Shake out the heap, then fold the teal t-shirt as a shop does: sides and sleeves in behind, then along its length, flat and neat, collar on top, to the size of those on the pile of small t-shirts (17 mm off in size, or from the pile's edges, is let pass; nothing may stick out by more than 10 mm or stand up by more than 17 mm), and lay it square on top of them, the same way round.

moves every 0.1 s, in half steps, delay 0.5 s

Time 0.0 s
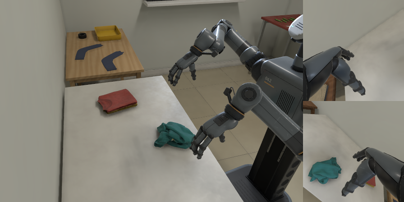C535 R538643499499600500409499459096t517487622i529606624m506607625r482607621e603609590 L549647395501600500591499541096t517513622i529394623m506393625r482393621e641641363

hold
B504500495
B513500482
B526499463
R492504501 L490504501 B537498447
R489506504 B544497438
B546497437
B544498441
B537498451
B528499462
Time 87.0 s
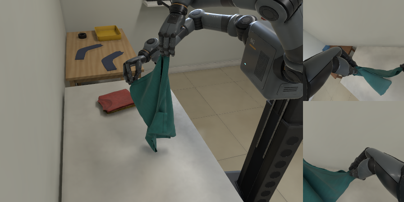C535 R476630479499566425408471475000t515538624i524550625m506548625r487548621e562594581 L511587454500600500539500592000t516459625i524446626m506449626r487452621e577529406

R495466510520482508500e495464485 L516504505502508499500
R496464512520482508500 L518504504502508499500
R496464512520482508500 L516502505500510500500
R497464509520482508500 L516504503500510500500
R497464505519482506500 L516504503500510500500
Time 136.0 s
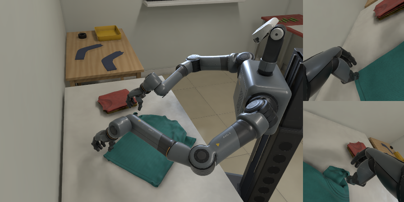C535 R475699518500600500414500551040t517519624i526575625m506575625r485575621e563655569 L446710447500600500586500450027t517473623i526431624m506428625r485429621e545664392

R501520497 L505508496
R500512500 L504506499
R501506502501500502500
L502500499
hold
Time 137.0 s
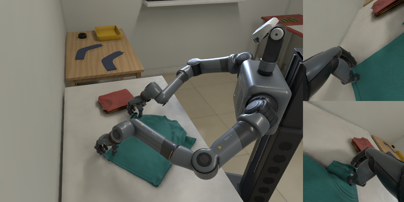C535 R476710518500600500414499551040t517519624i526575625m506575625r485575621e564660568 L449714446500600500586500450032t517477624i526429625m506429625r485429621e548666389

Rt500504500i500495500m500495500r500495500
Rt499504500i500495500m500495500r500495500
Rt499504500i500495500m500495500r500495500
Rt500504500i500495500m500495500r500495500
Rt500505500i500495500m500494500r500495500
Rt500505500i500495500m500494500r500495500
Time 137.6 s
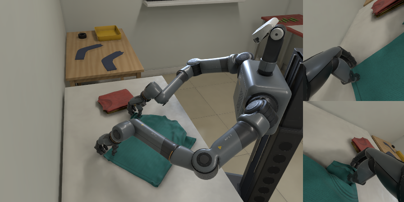C535 R476710518500600500414499551027t517525624i526569625m506568625r485569621e564660568 L449714446500600500586500450032t517477624i526429625m506429625r485429621e548666389

Rt500505500i500495500m500494500r500495500
Rt500505500i500495500m500494500r500495500
Rt500505500i499495500m500494500r500495500
Rt500505500i499494500m500494500r500495500
Rt500506500i499494500m500494500r500495500
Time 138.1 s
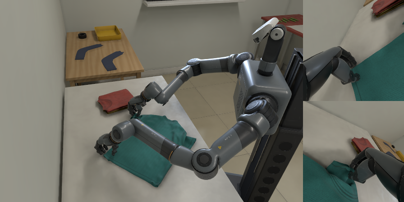C535 R476710518500600500414499551013t517532624i525561625m506560625r486561621e564660568 L449714446500600500586500450032t517477624i526429625m506429625r485429621e548666389

Rt500506499i499494499m500495499r500494500
Rt500508499i499494498
Rt501508498m500496498
Rt502516495i499492497m500493497
Rt503523491i499487495m500491495r500499500
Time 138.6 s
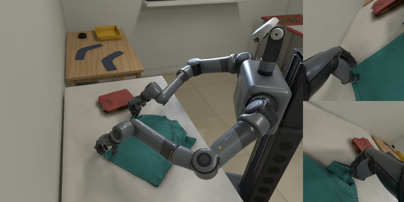C535 R476710518500600500414499551000t517538624i524554625m506552626r487553621e564660568 L449714446500600500586500450032t517477624i526429625m506429625r485429621e548666389

Rt503524490i499486495m500490495
hold
hold
hold
L500504500
L500506500
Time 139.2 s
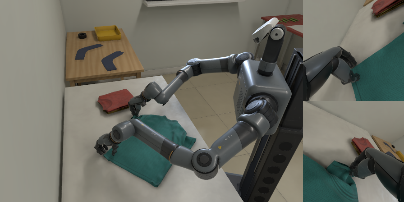C535 R476710518500600500414499551000t517539625i524551625m506551626r487548621e564660568 L449714446500600500586500450032t517477624i526429625m506429625r485429621e548666389

hold
hold
L500500500
hold
hold
L500502500
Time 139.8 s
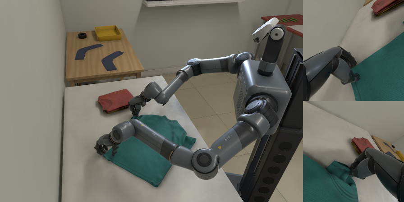C535 R476710518500600500414499551000t517539625i524549625m506550626r487547621e564660568 L449715446500600500586500450032t517477624i526429625m506429625r485429621e548666389

L500504500
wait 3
L501502502
L501504502
hold
hold
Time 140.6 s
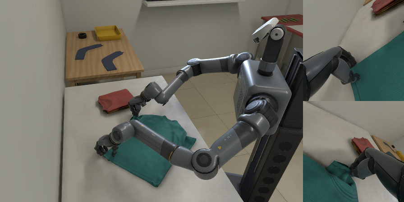C535 R476710518500600500414499551000t516539625i524549625m506550626r487547621e564660568 L449715446500600500586500450032t517477624i526429625m506429625r485429621e548667389

hold
L500502500
L500504500
L502504499
hold
L500504500
hold
Lt500497500i500504500m500504500r500503500
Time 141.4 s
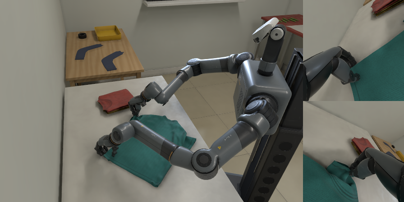C535 R476710518500600500414499551000t517539625i524549625m506550626r487547621e564660568 L449716446500600500586500450032t517477624i526429625m506429625r485429621e548667390

L502502499t500494500i499506500m500506500r500505500
L503502497i499507500m500506500
L505502496t500495500i499507500m500506500r500505500
L505502496t500495500i499507500m500506500r500505500
L504502499t500495500i499507500m500506500r500505500
L504502499t500495500i499507499m500507499r500505500
L503502497t500494499i499508499m500507499r500505500
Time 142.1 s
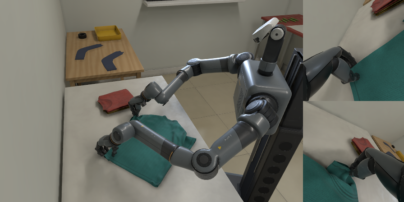C535 R476710518500600500414499551000t517539625i524549625m506550626r487547621e564660568 L449716446500600500586500450024t517474624i525433625m506434625r486432621e548667390

L504502494t500494500i499507500m500506500r500505500
L505502496t500495500i499506500m500505500r500505500
L503502497t500495500i499506499m500505500r500505500
Lt500493499m500506499r500505500
Lt500494499r500505500
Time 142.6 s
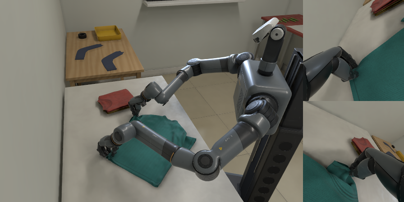C535 R476710518500600500414499551000t516539625i524549625m506550626r487547621e564660568 L450716445500600500586500450008t516468624i524443625m506443625r486439621e549667388

Lt501489497i499507498m500504498r501506500
Lt502482494i499511496m500506497
Lt503476491i499515494m500508496
hold
hold
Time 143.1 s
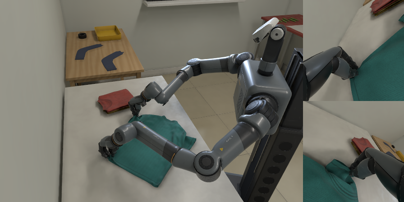C535 R476710518500600500414499551000t516539625i524549625m506550626r487547621e564660568 L451716445500600500586500450000t516464625i524449625m506449626r487447621e550667387

Lt503476491
hold
hold
hold
hold
R498500501 L502502499
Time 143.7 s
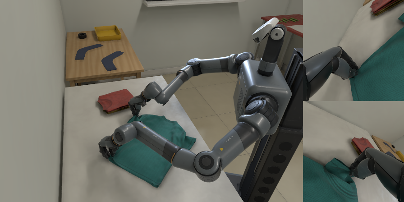C535 R476710518500600500414499551000t516539625i524549625m506550626r487547621e564660568 L451716445500600500586500450000t516464624i524450625m506449626r487452621e550667387

R494498502 L502500499
R492496503 L499498498
R492494503 L498496501
R491492503 L500494500
R489492506 L501492502
R489492506 L499492503
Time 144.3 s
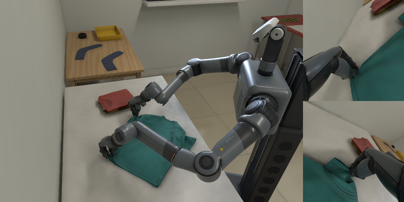C535 R475710518500600500414499551000t516539625i524549625m506550626r487547621e564660568 L451716445500600500586500450000t515463624i524451624m506449626r487452621e550667387

R489492506 L499492503
R489494506 L500492500
R491494505 L500492500
R491492505 L500492500
R491494503 L500494500
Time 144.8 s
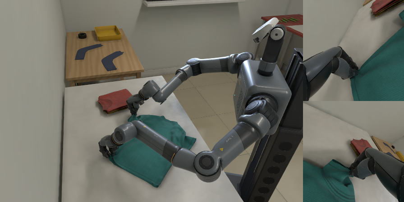C535 R473708519500600500414500551000t517539625i524549625m506550626r487547621e563659567 L451715445500600500586500450000t515463624i524452624m506449626r487452621e550667387

R494496502 L500496500
R496496501 L500496500
R499498503
hold
hold
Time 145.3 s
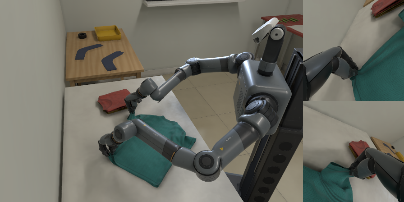C535 R470706520500600500414499551000t516539625i524549625m506550626r487547621e562658566 L451712445500600500586500450000t515463624i524452624m506449626r487452621e549666387

R499500498 L501500497
hold
hold
hold
hold
hold
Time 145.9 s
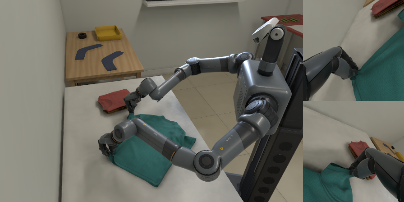C535 R469706521500600500414500551000t517539625i524549625m506550626r487547621e562658566 L451712445500600500586500450000t515463624i524452624m506449626r487452621e549666387

R504494499 L500498500
R508486497 L502496499
R511478494 L503494497
R514472491e499486509 L505492496
R520468489 L507490496
R523466488 L509490495e503490489
R525468485 L509490495
R527474485 L509490495
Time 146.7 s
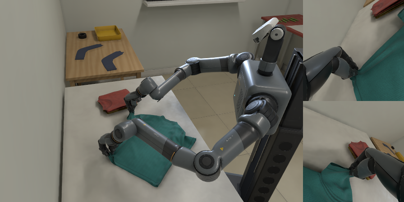C535 R470705520500600500414499551000t516539625i524549625m506550626r487547621e562658566 L451712445500600500586500450000t515463624i524452624m506449626r487452621e549666387

R527478485 L509492495
R528480484 L508492493
R532482481 L510494492
R534486480 L513494494
R534486480 L515496493
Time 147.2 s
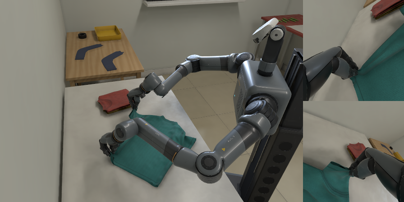C535 R475696517499600500414499551000t516539625i524549625m506550626r487547621e562655568 L453709443500600500586500450000t515463624i524452624m506449626r487452621e550664384

R535486480 L513496494
R537488479e502496506 L512496492
R537492479 L513496494
R535494480 L512496492
R535498478 L512498492
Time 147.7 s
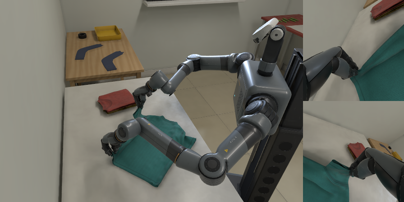C535 R483691512499600500414499551000t516539625i524549625m506550626r487547621e563654570 L456707442500600500586500450000t515463624i524452624m506449626r487452621e552663381

R535502478 L513500494
R535508480 L513502494
R537512479 L512502492
R537514479 L513504494
R534518480e501508496 L513506494
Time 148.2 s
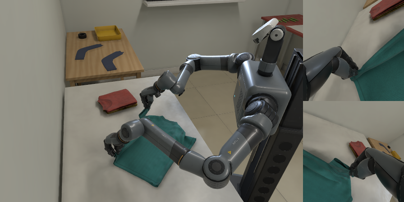C535 R494688506499600500414499551000t516539625i524549625m506550626r487547621e563655570 L459706440500600500586500450000t515463624i524452624m506449626r487452621e555663378

R532520481 L510504492
R530520482 L511504494
R530522484e497498499 L511506494
R527524485e494484502 L509506495
R523526486e497496499 L509506495
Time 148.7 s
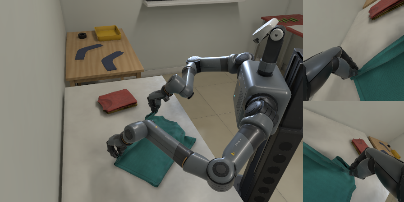C535 R504691500499600500414499551000t516539625i524549625m506550626r487547621e564658569 L463707438500600500586500450000t515463624i524452624m506449626r487452621e558662375

R522530489e503512497 L509508495
R522534489e503514497 L509508495
R520532489e503516495 L507506496
R516530491e503516497 L505506496
R511524494 L504506499
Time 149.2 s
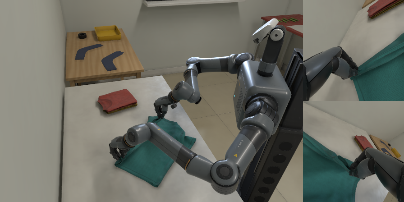C535 R511696496499600500414499551000t516539625i524549625m506550626r487547621e563658568 L465708436500600500586500450000t515463624i524452624m506449626r487452621e560662372

R505516496 L504504499
R502508499
hold
hold
hold
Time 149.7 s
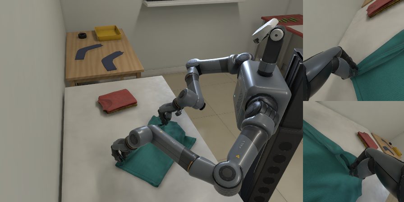C535 R517705492500600500414500551000t516539625i524549625m506550626r487547621e564662567 L468710435500600500586500450000t515463624i524452624m506449626r487452621e562663371

hold
R502502499 L500502500
R504502499501500502500
R507504496502500506500 L500504500
R509506495502500506500 L498504501
R509508495504500505500 L498506501
R509510495504500507500 L498506501
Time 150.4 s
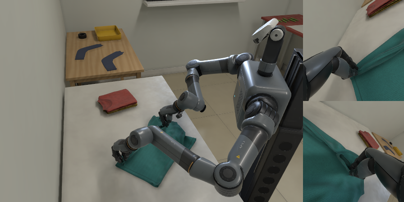C535 R518708492500600500414500551000t516539625i524549625m506550626r487547621e564663567 L468711434500600500586500450000t515463624i524452624m506449626r487452621e563663371

R509510495505500509500 L498508501
R511510496504500507500 L498508501
R509510495504500507500 L498506501
R507508496504500505500 L498504501
R506504498501500504500 L500504500
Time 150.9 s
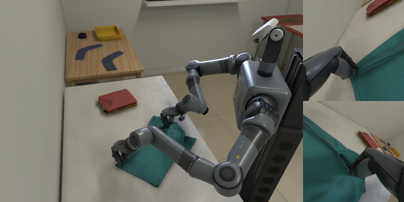C535 R520710491495600503414494550000t516539625i524549625m506550626r487547621e564664566 L468712435500600500586500450000t515463624i524452624m506449626r487452621e563663371

R506504498501500504500
L500502500
hold
hold
hold
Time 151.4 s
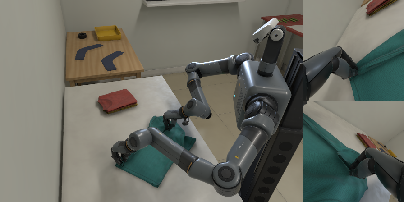C535 R522712490489599507414487550000t516539625i524549624m506550626r487547621e563665563 L467714435500600500586500450000t515463624i524452624m506449626r487452621e562664372

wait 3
R502502499
R505502496
R506500494
R506500494
R506500494
R506500494
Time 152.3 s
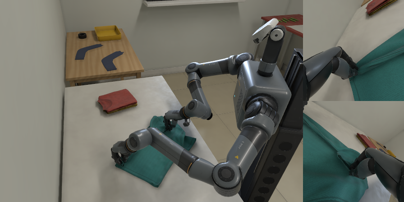C535 R522712490488599507415486550000t516539625i524549624m506550626r487547621e563665563 L467714435500600500586500450000t515463624i524452624m506449626r487452621e562664372

R504502494 L502500499
R505502496
R503500497
hold
hold
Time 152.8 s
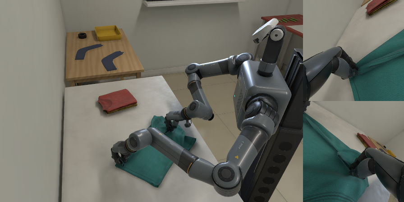C535 R524713488488599507415486550000t516539625i524549624m506550626r487547621e563666562 L467714435500600500586500450000t515463624i524452624m506449626r487452621e562664372

hold
R504500499t503524491m500491495 L501500497i499511495
R506500498t502515494i500496498m500498497r500506500 L505500496t503485494i500504498m500502497r500495500
R507500496t501498498i501511502m500510499r499511500 L507500496t502501498i501489501m500489499r499489500
R507500496t500486499i502518500m500514499r498520500 L507500496t502512499i502480501m500485499r498480500
R507500496t501483500i502519501m500518500r499514500 L507502496t501515500i502480501m500485499r499485500
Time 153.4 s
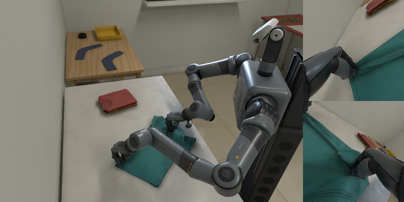C535 R525713487488599507415486550000t516539625i524549624m506550626r487547621e563667561 L467714435500600500586500450000t515463624i524452624m506449626r487452621e562664372

R507500496i501513499m500512500r499510500 L507502496t500513501i501485500m500489500r499490500
R508500497t500494500i500505499r500505500 L508500497t500505500i501494499m500495500r500495500
R506500498m500501500 L508498497i500499499
R506500498 L507498496
R507500496e497496497 L507500496
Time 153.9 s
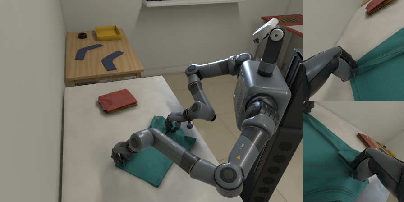C535 R526713486488599507415486550005t517537623i524558626m506558625r486558621e563667560 L469714434500600500586500450006t517464623i524444625m506440625r486442621e564664371

R506500498 L504500499
R502500499
hold
hold
hold
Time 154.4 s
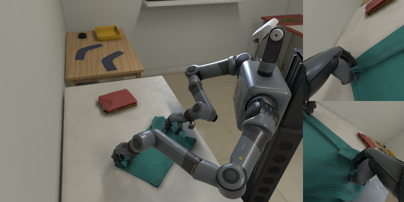C535 R528713485488599507415486550029t517524623i526570624m506570625r485569621e563668559 L471714433500600500586500450029t517476623i526430624m506430624r485430621e565663369

R500490500499500498500e496490501 L502490499
R500478500498500494500e491476505 L505480496
R499464503496500493500e489464510 L508468493
R501456504495500491500e488456515 L511462490
R504454507495496491500e489448518 L515458489
R504458511497492492500e493444523 L520460483
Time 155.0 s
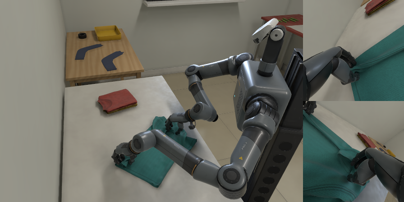C535 R528713485488599507415486550029t517524623i526570624m506570625r485570621e563667559 L471714432500600500586500450029t517476623i526430624m506430624r485430621e566663369

R505462515499488496500e499444528 L523462480
R506464523499486498500e506440536 L527464474
R506468532499486496500e515440544 L530464471
R507470540499486496500e526454553 L534466468
R509472547499484498500e537468561 L536470463
